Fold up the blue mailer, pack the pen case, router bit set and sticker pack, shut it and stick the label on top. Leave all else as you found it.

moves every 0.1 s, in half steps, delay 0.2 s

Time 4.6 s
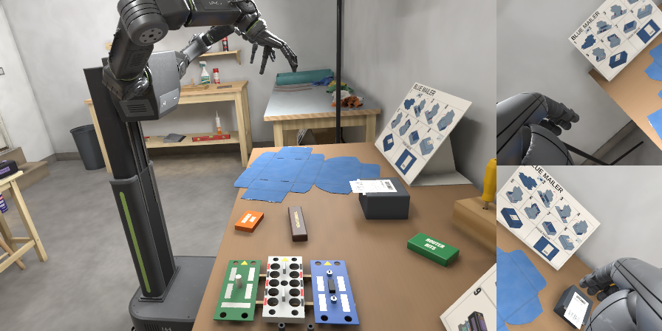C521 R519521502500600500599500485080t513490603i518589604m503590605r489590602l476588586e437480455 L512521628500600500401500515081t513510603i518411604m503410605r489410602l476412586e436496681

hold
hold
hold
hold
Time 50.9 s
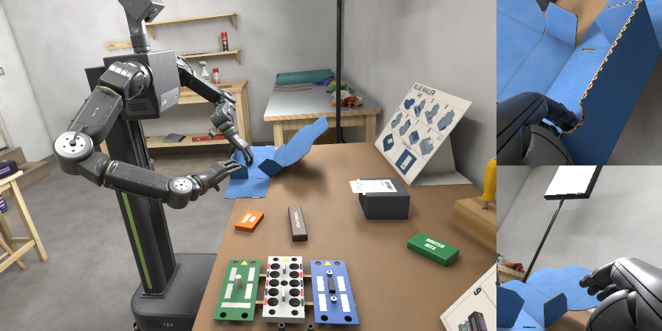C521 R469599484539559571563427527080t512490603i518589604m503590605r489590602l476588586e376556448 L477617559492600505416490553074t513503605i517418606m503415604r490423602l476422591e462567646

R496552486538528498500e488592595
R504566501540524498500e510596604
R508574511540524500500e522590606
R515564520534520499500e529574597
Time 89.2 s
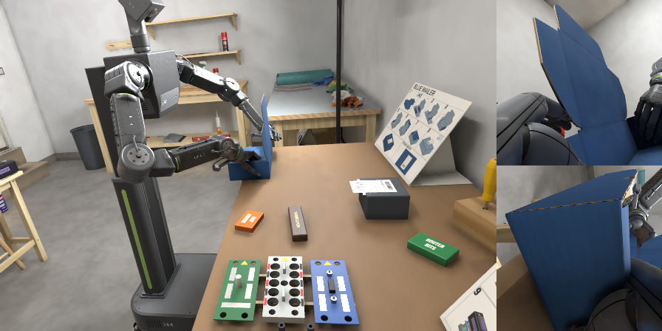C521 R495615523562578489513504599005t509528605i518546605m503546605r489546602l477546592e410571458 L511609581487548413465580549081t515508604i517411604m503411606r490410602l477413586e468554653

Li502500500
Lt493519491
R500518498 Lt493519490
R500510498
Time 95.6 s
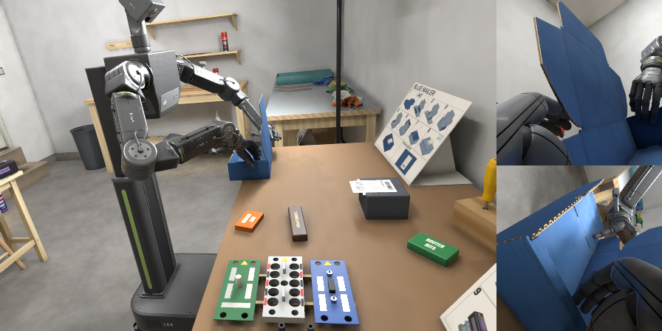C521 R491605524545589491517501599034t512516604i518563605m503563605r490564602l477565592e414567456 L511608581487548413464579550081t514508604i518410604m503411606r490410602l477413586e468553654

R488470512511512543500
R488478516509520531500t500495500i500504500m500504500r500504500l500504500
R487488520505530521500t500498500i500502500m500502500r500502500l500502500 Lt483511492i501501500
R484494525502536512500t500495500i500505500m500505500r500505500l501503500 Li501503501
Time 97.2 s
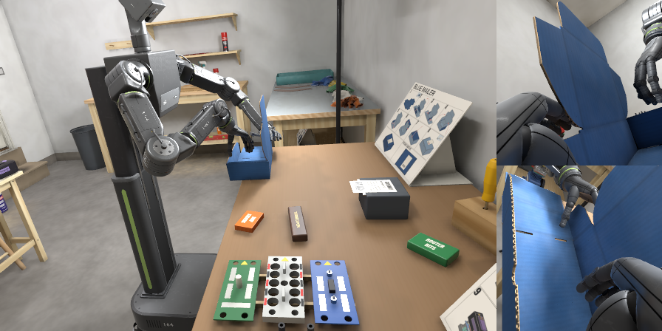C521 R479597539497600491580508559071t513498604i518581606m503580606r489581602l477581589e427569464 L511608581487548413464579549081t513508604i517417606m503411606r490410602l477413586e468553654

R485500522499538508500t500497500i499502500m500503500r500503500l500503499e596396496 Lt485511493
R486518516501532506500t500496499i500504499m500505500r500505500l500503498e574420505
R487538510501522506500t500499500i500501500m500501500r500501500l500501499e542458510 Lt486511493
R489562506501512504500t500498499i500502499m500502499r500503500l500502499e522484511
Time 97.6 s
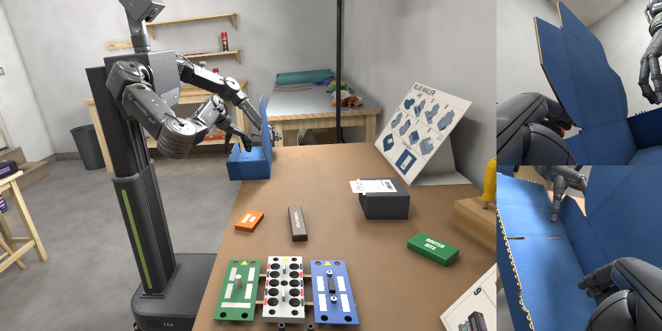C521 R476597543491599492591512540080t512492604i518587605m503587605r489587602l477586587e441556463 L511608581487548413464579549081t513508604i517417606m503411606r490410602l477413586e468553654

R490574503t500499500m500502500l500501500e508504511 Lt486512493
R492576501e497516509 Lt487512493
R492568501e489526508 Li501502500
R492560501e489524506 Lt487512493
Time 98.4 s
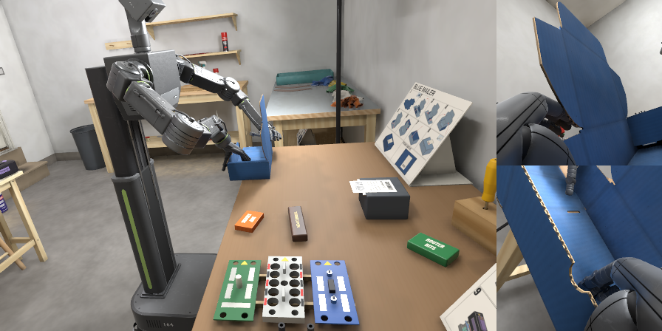C521 R473616545490599493594512533080t513490603i518586605m502590604r489589602l477586586e445555466 L511608581487548413465579550081t513508604i517418606m503411606r490410602l477413586e468553654

R504522499t500508502i500497501 Lt490512493i502502500
R504522499t500509502i500496501m502494502r500494500l500495503
R504522499i500497501 Lt491512494
R504522501t500504501i500497501m502495502r500497500
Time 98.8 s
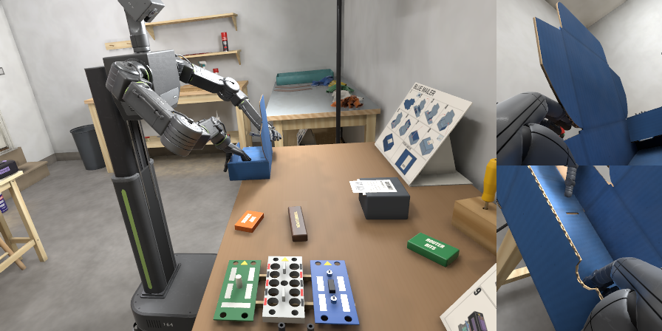C521 R474617545492600495594509533077t513495605i517584606m502587604r489583602l477582588e445555466 L511608581487548413465579549081t512508604i517418606m503411606r490410602l477413586e468553654

R506522501 Lt492512494i502502501
R510522500i500498500 L506508497
R512522500496502511500 L512508496498504498500t493512494i502503501
R514522500496504511500 L517510495
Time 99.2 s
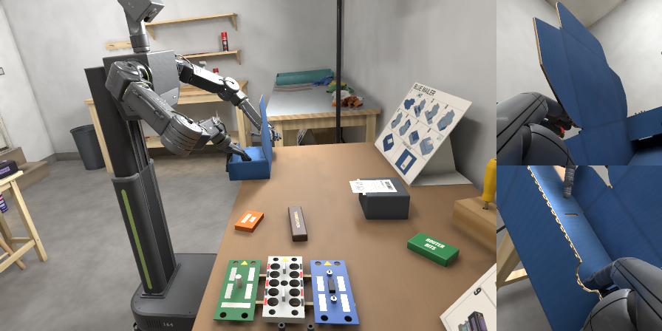C521 R475617545493600495594508533070t513499606i517581607m502584604r489579602l477580590e445556466 L511608581487548413465579550081t512508604i517418606m503411606r490410602l477413586e468553654

R518522499 L521510495500506498500t492511494
R522522499496506513500 L525510494
R522522499 L527510494500504500500
L527506494500504514500
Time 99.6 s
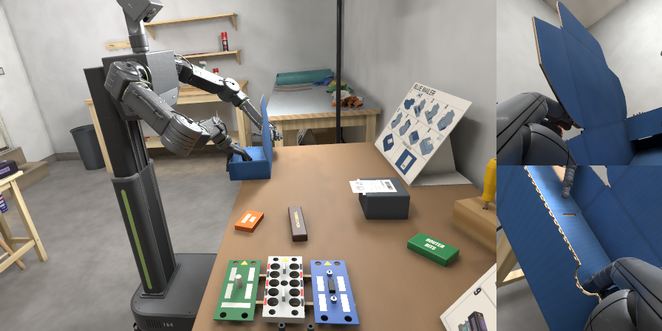C521 R476617546493600495595508531071t513497605i518579607m502583604r489579602l477580590e445556467 L513608581485548414466580550081t516511603i518420607m503411606r490410602l477413586e469554651

R512522498 L526502498504502524500t492501499i500499500m500502500r500504500l500502501
R508522497 L525496518511500519500t496494502i499497500m500501500
R503522495496502511500 L525490543519500503500t499485504i499502500m500503500r500508500l500504502
R501522496 L523488559527500490500t501473505i499510501m500506501
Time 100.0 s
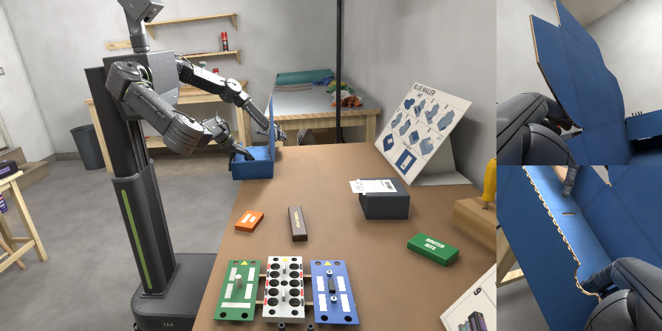C521 R478617546493600495595508530071t513497605i518579607m503584604r489579602l477580590e446556468 L516608580479548415460575552081t513512602i519420607m503412605r490412602l477415587e471555647

L522490563532502481500t502461500i499519500m500511500l499502501
L519496560533502477500t502465497i499517499m500510500r500503500
L514500540524502482500t500517497i500490498m500499499r500503500l499501500
Lt499522499i501490499m500499500
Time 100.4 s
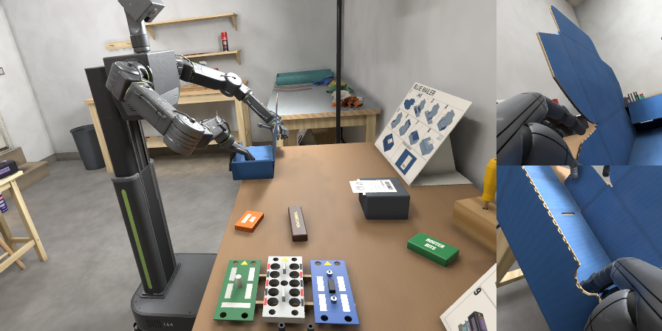C521 R478617546493600495595508529071t512498605i518579607m503584604r489579602l477580590e446556468 L520607590482562424464568564040t513479607i517433607m503420606r490419602l477420590e471548653

Lt498506500i501506499m500502500r500505501l500501501
Lt500497498i500509499m500515500r500513500l500508501
R502502500500500500500 Lt500501499i500500499m500508500r500506500l500504501
Lt500512499i500488500m500498500r500497500l500497499
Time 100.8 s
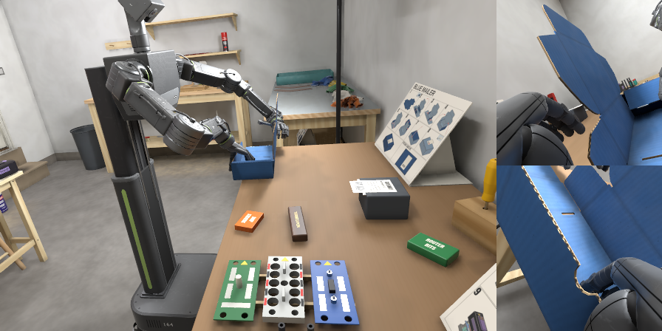C521 R478617546493600495595508529071t512497605i518579607m503584604r489579602l477580590e446556468 L521607594486569429469565569048t512488606i518433606m503422606r490424602l477423591e471544656

Lt500513500i500488500m500492500r500491500l500492498
Ri500501499l500499500
R496502499
L496498501i500500499m500501500r500501500l500501500
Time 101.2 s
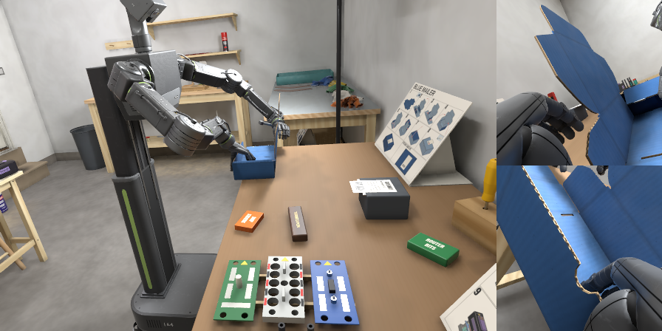C521 R479617546495600496595506530069t512499606i517578607m503583605r489579602l477580590e445556468 L522608594485569429468565569061t512497605i518424606m503424606r490423602l477421590e471544656

R495508497500502510500m500498500 L499498506505500495500t500495500i500506500m500507500r500507500l500506502
R493518495501502518500t500501500 L503500518514500488500t500490500i500510500m500510500r500511500l500510502
R493520495501502518500 L506498525522500483500i500506500m500505499r500505500l500508501
R493520495500502514500 L508498529526500482500t500497499i500505500m500504499r500504500
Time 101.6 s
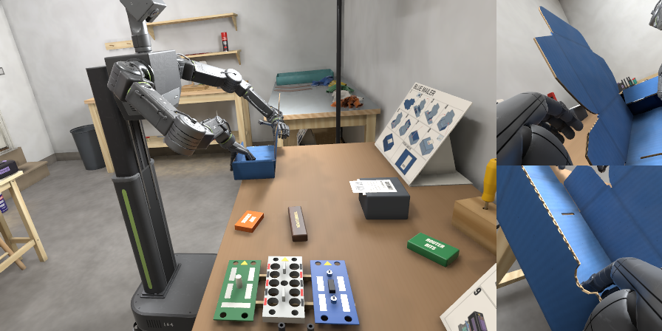C521 R479617546492600496595509529068t512500606i517577607m503584605r489579602l477579590e446556468 L522607595486570430470564570058t513497605i518426605m503427606r490426602l477424591e471543657

Rt500501500r500499500 L510504523527502480500t500499500m500502500
L510510515531502477500t500501500i500501500m500500501
L509512509535502475500t500492500i500505500m500502500
L509514507537502474500t500497500i500501500m500501500
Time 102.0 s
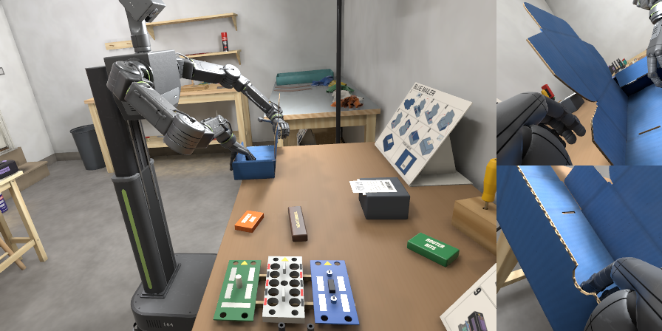C521 R479617546489599497595511528069t513501606i517579607m503586604r489579602l477579590e446555468 L523608600495581442477556580046t513491605i518432605m503432605r490432602l477431592e470538661

L507510503529502479500t500493499i500504500m500503499
Lt500501500i500498500m500499500
L502500500t500502500m500499500
Lm500499500
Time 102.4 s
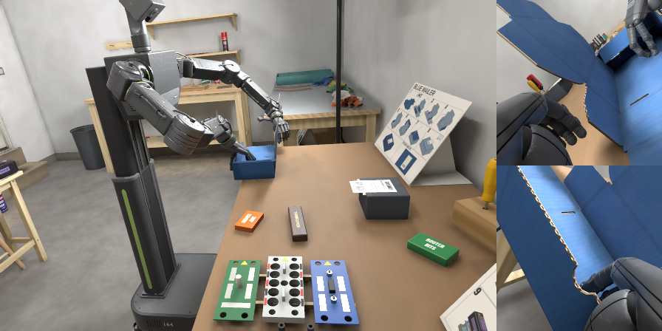C521 R479617546489599497595511528068t513501606i517579607m503586604r489578602l477579590e446555468 L525611602507591459485542590038t513486604i517435605m503434605r490432602l477431592e470533663

hold
hold
L479482509
L451456524
L427438513498502500500
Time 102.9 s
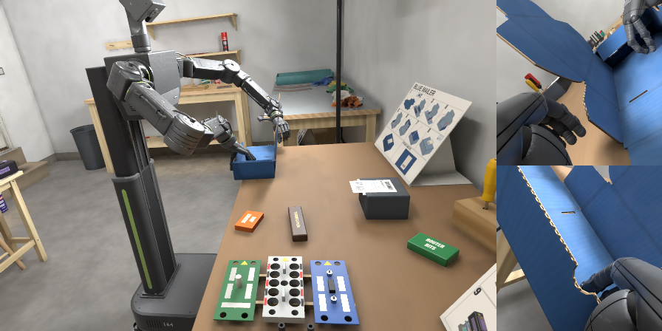C521 R479617546490599497595511528068t513501606i517579607m503586604r489578602l477579590e446556468 L525610602507591460485541590043t513488605i518433605m503433605r490432602l477431592e470533663

L416436482494504501500
L421444445492506501500
L431452421492506499500
L449466403
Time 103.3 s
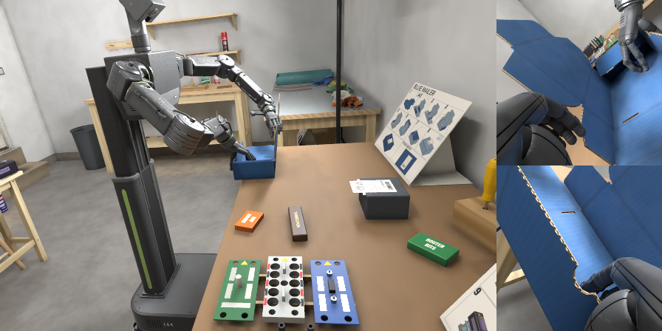C521 R479617546490599497595511528068t513501606i517579607m503586604r489578602l477579590e446556467 L515602604507591459486542590043t513488605i518433605m503433605r490432602l477431592e463526673

L467482388496502501500
L479492378
L485498375
L488500378
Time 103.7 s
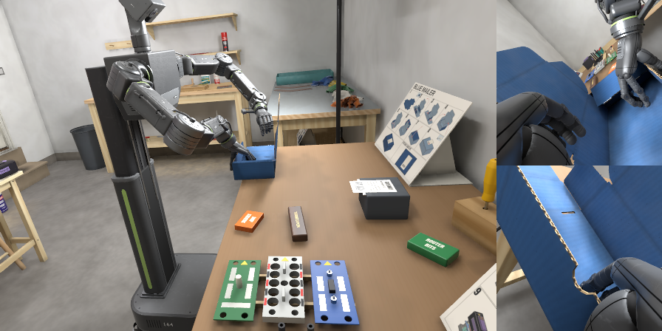C521 R479617546489599497595511528068t513501606i517579607m503586604r489578602l477579590e446555468 L505595588507589456488545589043t513488605i518433605m503433605r490432602l477431592e462524673

Ri500501499m500495502 L489504384
L490510392
L491514398
L492516404
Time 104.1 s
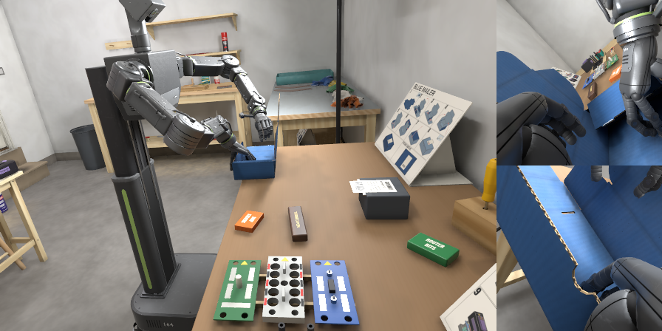C521 R479617546489599497595511528068t513501606i517579607m503586604r489578602l477579590e446555468 L503596567506589456488545588043t513488605i518433605m503433605r490432602l477431592e471527663

L492516406
L494520418
L496524432
L497532456
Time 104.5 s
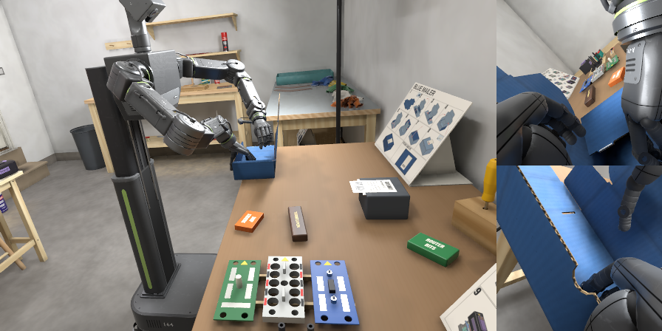C521 R479617546490599497595511529068t513501606i517578607m503585604r489578602l477579590e446556468 L502598550506589455488545588043t513488605i518433605m503433605r490432602l477431592e478533651

L500536474
L502538488
L503540491
L501530494
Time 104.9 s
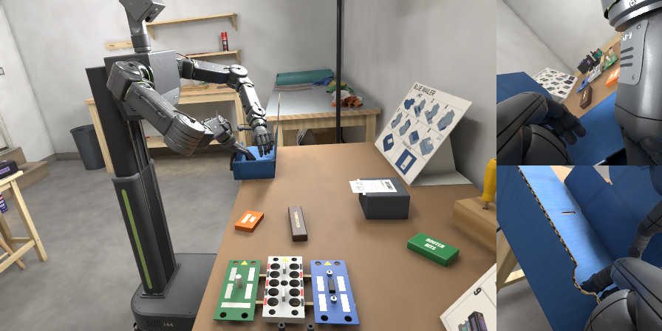C521 R479617546490599497595511529068t513501606i517578607m503585604r489578602l477579590e446556468 L501603541506589455488545588043t513488605i518433605m503433605r490432602l477431592e480539643

hold
hold
hold
R491516497
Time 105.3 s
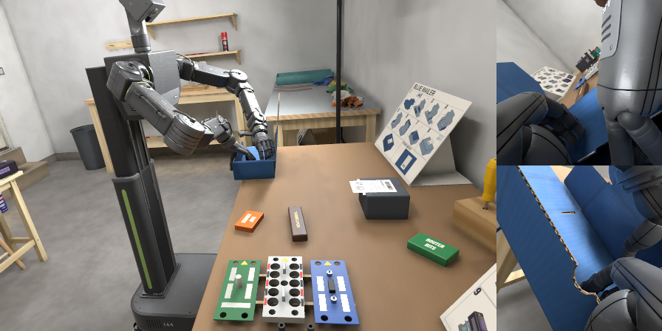C521 R479617546490599497595511529068t513501606i517579607m503586604r489578602l477579590e446555468 L502608540506589455488545588043t513488605i518433605m503433605r490432602l477431592e479543641

R490510498i501503499l500498501
R488504500t500499500i501504499m500496502r500502500l500499501
R486496500t500494499i501505499m501499502r500506500l500503499
R482480501498496502500t500492498i500507498m501500501r500508500l500507497
R482460503503492495500i500505499m501497501r500505500
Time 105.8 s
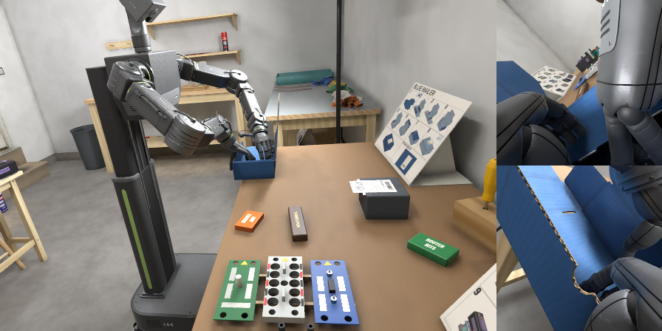C521 R478616546489599497595512528070t513501606i517580607m503587604r489579602l477578590e446556468 L502609540506589455488545588043t513488605i518433605m503433605r490432602l477431592e479544641

R484432502507486483500e494472473
R484414500512480472500t500501500i500501499m500497500r500498500l500499500e486464462
R483408496513476468500t500504501i500501500m500499500l500499501
R485414492514472470500t500511502i500497501m500497500r500497500l500498501
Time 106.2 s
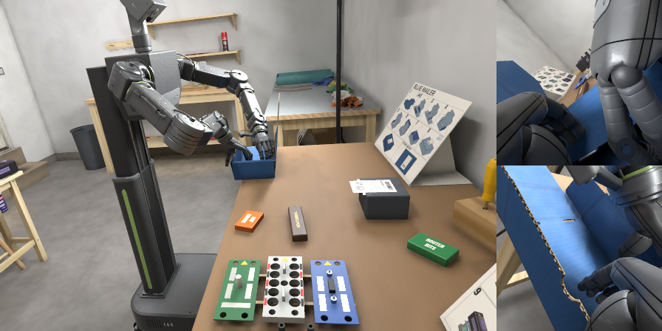C521 R476610547492600498594509532080t513493604i517585606m504586605r489586603l477585587e445554465 L502609540506589455488545588043t513488605i517433605m503433605r490432602l477431592e479544642

R493440479511466478500t500502500i500498500m500499500
R503468467506460489500t500508501i500494501m500497500r500497500l500498501
R510490458503454495500t500497499i500502499r500499500l500501500
R512496456504452499500t500500499i500502498m500496500r500497500l500498501 Li501500500
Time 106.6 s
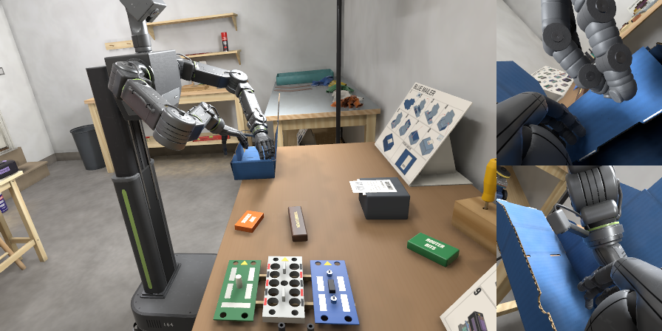C521 R474596546509599506588489547070t513500605i517583606m504583605r489583602l477583588e441547457 L502609540506589455488545588043t513488605i517433605m503433605r490432602l477431592e479544642

R512496456504452499500i500504498
R512496456506454499500t500501499i500500498m500497500r500497500l500496502e481424468
R512496456506454499500t500505500i500503499l500498501e495418481
R512494458504454501500t500515500i500499500m500496500r500498500l500498501e509412491
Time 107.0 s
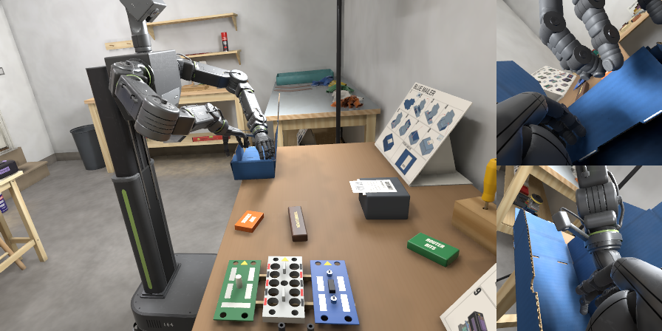C521 R476595538509599510571487570067t513500604i517579607m504580605r489580602l477581589e434536448 L502609540506589455488545588043t513488605i518433605m503433605r490432602l477431592e479544642

R512494460504456501500t500501500i501501499m500498500r500498500e523408503
R514494461502460500500i501498499e517434504
R519506465503464495500t500496500i500494499m500497500r500497500l500497501e502484500
R520526475505462495500t500506500i500501500m500498500l500498501e496542501 L498500500i499500500
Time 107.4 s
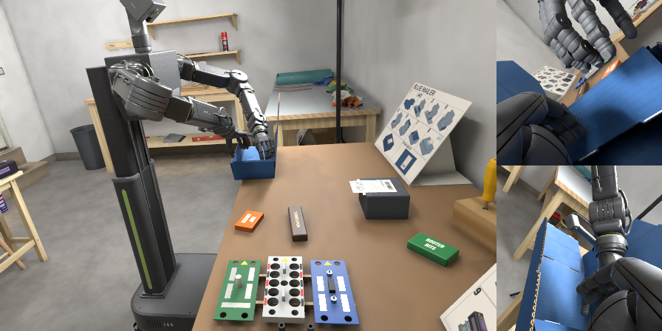C521 R478594531505599515548485586056t513509605i517580606m504576605r489577602l477578590e434522445 L502609540506589455488545588043t513488605i518433605m503433605r490432602l477431592e479544642

R518544485509464495500t501520499i500497502m500496500e497574505
R515552494509468493500t500502500i500496500m500496500r500497500l500497501e501576510
R514548500507478493500t500499500i500492499m500495500r500496500l500495500e508562515
R511538504503488495500m500496500r500496500l500495500e512538514
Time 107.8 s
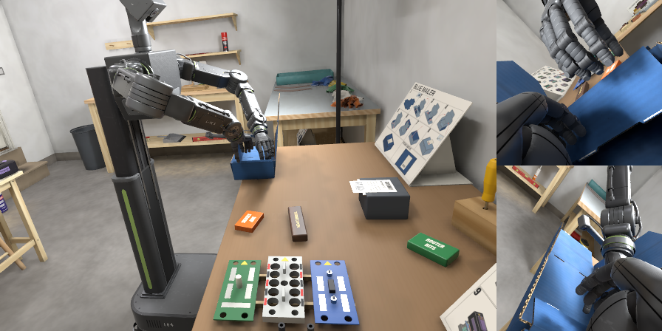C521 R482598526503598519527481594052t513512604i518578606m504574605r489575602l477576591e434524445 L502609540506589455488545588043t513488605i518433605m503433605r490432602l477431592e479544642

R507528509t500501500i500497499m500495500r500495500l500496500 L498500502
R503524510i500495500r500495500l500496500
R503518508t500506500i500496500m500499500l500497500
Rt501516497i500491499m500496499
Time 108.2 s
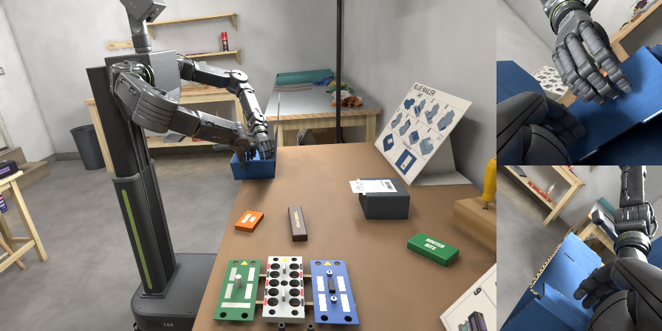C521 R484605526504597522517477596045t513511604i518570605m504568605r489570602l477570592e435533448 L502609540506589455488545588043t513488605i517433605m503433605r490432602l477431592e479544642

Rt500501500i500499500m500499500r500498500l500499500
Rt500502500i500498500m500497500r500495500l500496500
Rt499500500m500499500
Rt500503500i500497500m500497500r500496500l500496500
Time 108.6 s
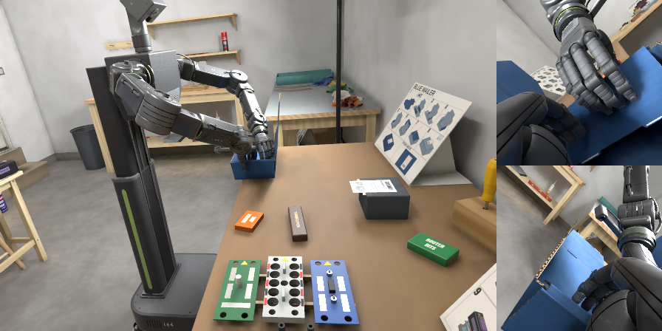C521 R485607527504597522517477596034t513519604i518565605m504566605r490566602l477567592e436534449 L502609540506589455488545588043t513488605i517433605m503433605r490432602l477431592e479544642

Rt500502500r500499500l500496500
Rt500501500r500499499
Rl500497500
hold
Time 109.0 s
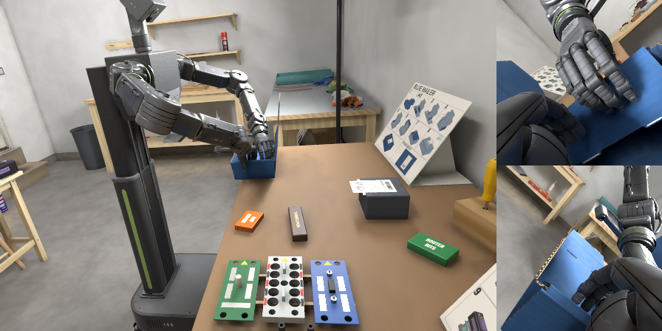C521 R485607527504597522517477596034t513517604i518563605m504564605r489563603l477562592e436534449 L502609540506589455488545588043t513488605i517433605m503433605r490432602l477431592e479544642

L498498502
L497484507
Rt501500500 L498466514t500502500i500498500m500498500r500498500l500498500
Rr500501500 L498456527t500504500i500497500m500497500r500497500l500497500
L498456539m500497500
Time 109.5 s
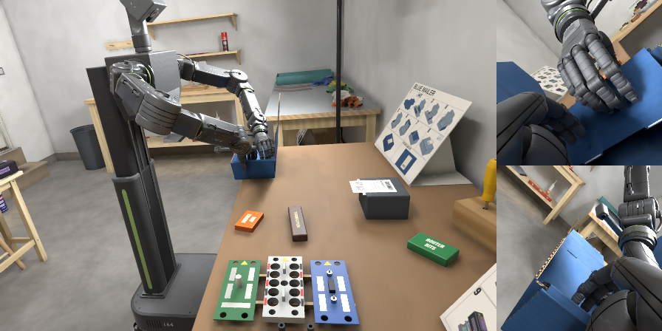C521 R485607527504597522517477596034t513517604i518563605m504564605r489562602l477559592e436534449 L502608540506589455488545588043t513488605i517433605m503433605r490432602l477431592e479543642

Rt499500500i500500501 L501462559t500502500
R498502502498498500500i500500501 L503470576
R499512508488492502500t500501500i500499500m500499500 L507474588
R502524514476488504500t501500500i500499499m500499500r500499500 L508478592t500502500i500497500m500498500r500498500l500498500
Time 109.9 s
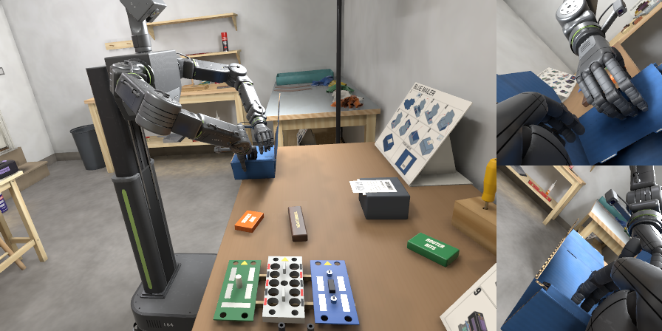C521 R485607527504597522517477596034t513517604i518564606m504564605r489563602l477559592e436534449 L502600548507589455488545588049t513492605i517430605m503430605r490429602l477428592e478536648

R502526512474488504500t501499500i500501499m500501500r500501500l500501500 L508484594500500502500t500508500i500492500m500492500r500492500l500493499
R501520506476490502500t500501500i500500499m500500501r500499500l500499500 L508490596499498504500
R498514500482494501500t500502500i500499500m500499500 L509494598499496504500
R497510496484494500500t500505499i500498500r500496500l499501500 L508498596499494504500
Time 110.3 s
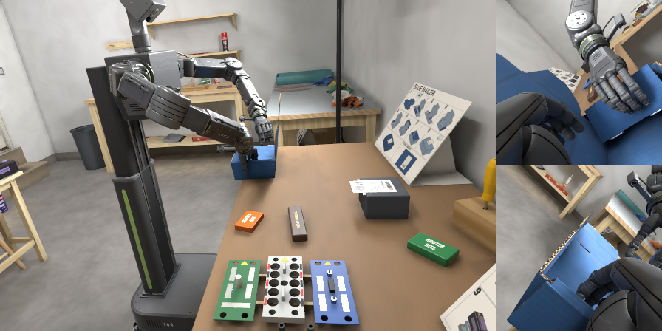C521 R485611528501599511512489599036t513515605i518564605m504564605r489563602l477560592e442532452 L504597564506589455487545588059t512496605i517425605m503425605r490424602l477423591e473530660

R497510494486496502500t500516496i500492499m500495498r500496500 L508500594501494504500
R497510494486496502500t502527492i500486497m500493498e523484517 L510500594501494506500t500502500i500497500m500498500r500498500l500498499
R497506494t503532487i499482495m500490497r500496499e516486512 L512502593499494506500t500505500i500495500m500495500r500495500l500496498
R497502494t503529488i499483495r500495499 L516504593497494507500l500496498
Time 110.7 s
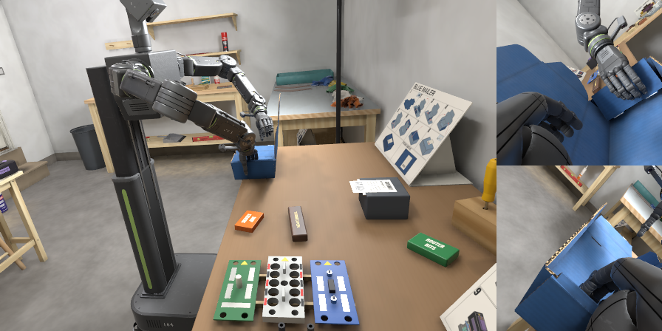C521 R485613527500600501508499600029t513520604i518561605m504562605r489560602l477560592e446529455 L505596581506589455483546587065t512500605i517422605m503422605r490421602l477421590e466527669

R497500494498498500500t503529488i499481495m500489497r501495499l500497500 L524512589495496507500l500498499
R497498494i500480494r501495499 L531520584491498509500t500502500i500498500m500498500r500498500l500498499e496508503
R497498492500498500500t503528488i500479494m501488497l500496500 L542526566488498512500t500504499i500496500m500495500r500495500l500496498
R499498490r500495499 L551528545482498515500i500496500
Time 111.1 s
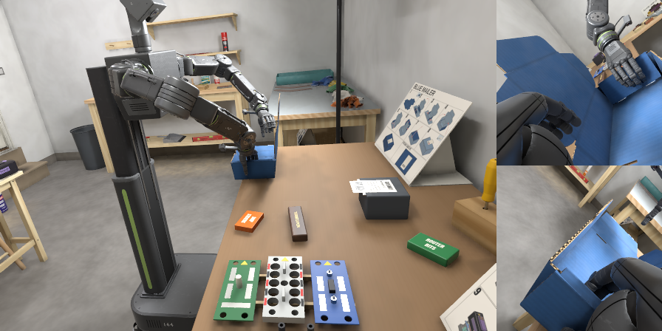C521 R485613526500600498507502600022t513525603i517560605m503560604r490558601l476559592e448527456 L508598597504588452478547586075t512505605i517417605m503417605r490417602l477417588e460525675

R499498490 L559530517480498515500l500498499
R497496490500498500500 L562532499478496515500
L545524491484496513500
Rt502528488i499482494m500490496
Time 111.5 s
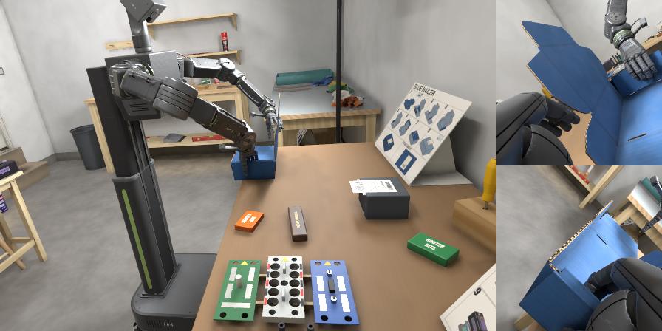C521 R485613525500600499506501600021t514524603i518558605m504559605r490557601l477556592e447528455 L518603604496582443473554580081t512508604i517413605m503413605r490412602l477413586e463530671

hold
Rt502527489i500483495m500491497 L498498498
R498498500
hold
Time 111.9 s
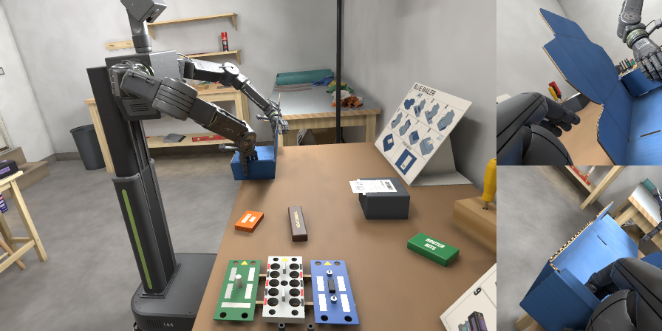C521 R485613524500600499506502600021t514524603i517558605m504558605r490556601l477556592e446527455 L522605603494579438470557576081t512508604i517414605m503412605r490412602l477414586e468536665

Rt502526490
Rt501525490 L496500488492500503500t500502499i500497499m500498500r500498500l500498499
R498500498i499483495 L493502467482498513500
R497500496t501524490i499484495m500492497 L488504447471496521500t500502500
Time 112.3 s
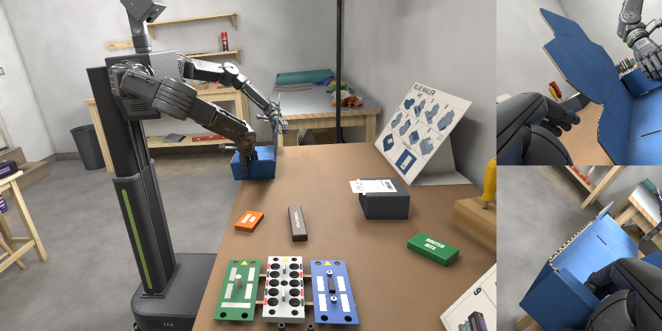C521 R485613524499600498506502600021t514524604i518559605m504558605r490556601l477556592e446527455 L522605603494579438469557576081t512509604i517414605m503412605r490412602l477413586e468536665

R497500494t501524491 L486504435464496528500
R497498494 L486504431464496528500
L483506430465496525500
R497498496 L482510432469496521500
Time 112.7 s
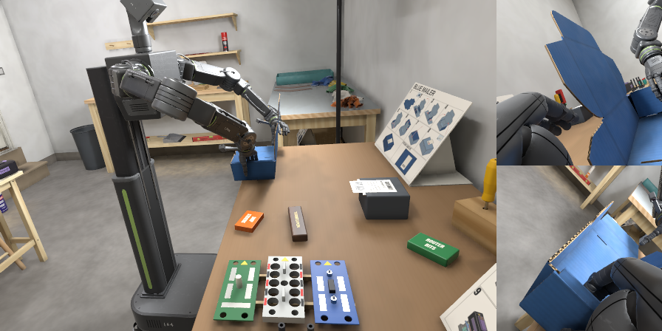C521 R485613524499600498506502600022t514524604i517559605m503558605r490556601l477556592e446528455 L521605594486565426460565565081t512511603i517411604m503411605r489410602l477412585e469542661

Rt501523491i500485495 L481514438474496518500
L485518454482496513500
L488524472489498508500
R502498500t501524491 L492524489496498501500
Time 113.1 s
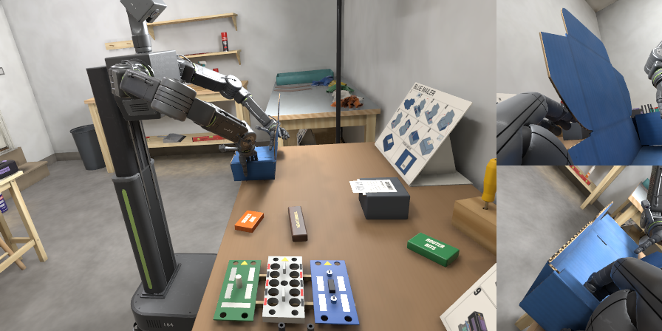C521 R485613523500600498506502600022t514524604i518558605m503558605r490556601l477556592e446528454 L518607582480549415450570552081t512511603i517411604m503411605r489410602l477412585e470551653

R510498500 L494514499499500490500
R518498499 L492504501500500484500
R522498499 L490500500497500480500
R526498500 L490498498497500480500t496504498
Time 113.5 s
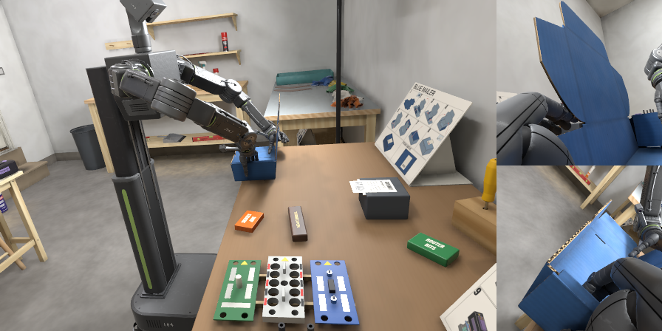C521 R486613523500600498506502600022t514523604i518558605m503558605r490556601l477556592e446528454 L517610580481546413451572549081t515507604i517411604m503411605r489410602l477412585e469555650

R526498500 L488498498497500480500t496505498i501500500e500500498
R526498500 L488498498497500480500t494506498
R526498500t502526490i499489497m500495499 L485498496497502480500t493506498
R526498500 L487500494497502482500t491506497
